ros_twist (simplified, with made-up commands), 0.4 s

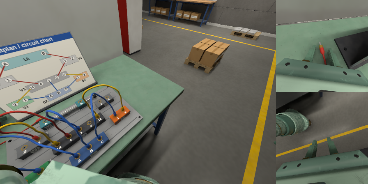R 331 -397 178, 0 1 -100, 75 -67 0, 34. L 228 788 15, 68 35 -65, 45 -89 0, 41. Base. Head 12 47. Camera 142 17 497, 66 14 -74, 21 -98 0

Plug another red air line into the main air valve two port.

right_twist: {linear: {x: 0.000, y: 0.000, z: 0.000}, angular: {x: 0.00, y: 0.00, z: 0.00}}
right_gripper: {position: 0.034}
left_twist: {linear: {x: -0.002, y: 0.000, z: 0.000}, angular: {x: 0.00, y: 0.00, z: 0.00}}
left_gripper: {position: 0.001}
cmd_vel: {linear: {x: 0.000, y: 0.000}, angular: {z: 0.000}}
head: {pan: 0.00, tilt: 0.00}
